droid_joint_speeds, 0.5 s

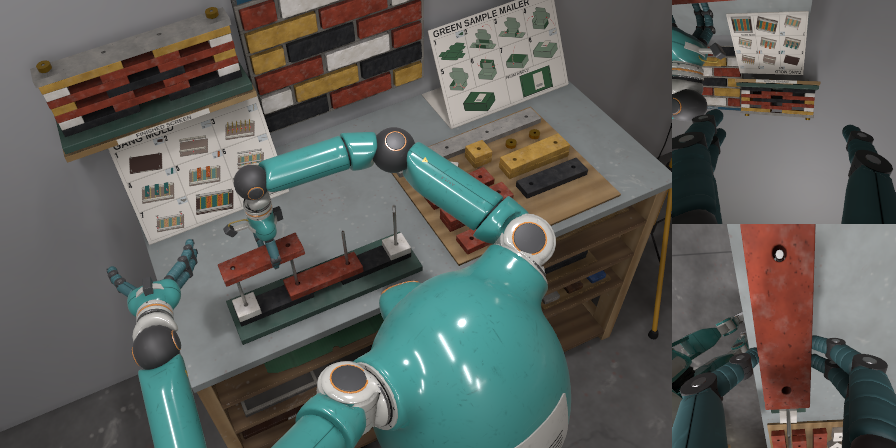R joints 120 20 -84 64 112 -89 86, 473 94 216, 1 0 -100, 95 -31 1, 49, tips 0 -33 145, 12 34 146, -12 34 146. L joints 93 130 -62 125 -51 25 83, 433 348 460, 88 -41 -24, 42 91 0, 126, tips 0 75 145, 12 -74 147, -12 -74 147. Torso joints 477. Base. Camera -426 519 1421, 54 -37 -76, -65 -75 -10

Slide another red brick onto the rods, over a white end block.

[-0.17, -0.03, -0.13, 0.14, -0.12, 0.24, 0.08, 0.73, 0.000, 0.000, 0.000, 0.000, 0.000, 0.000, 0.000, 0.000, 0.000, 0.01, 0.01, 0.00, 0.00, 0.00, 0.00, 0.00, 0.00, 0.000, 0.000, 0.000, 0.000, 0.000, 0.000, 0.000, 0.000, 0.000, -0.001, 0.000, 0.000, 0.000]
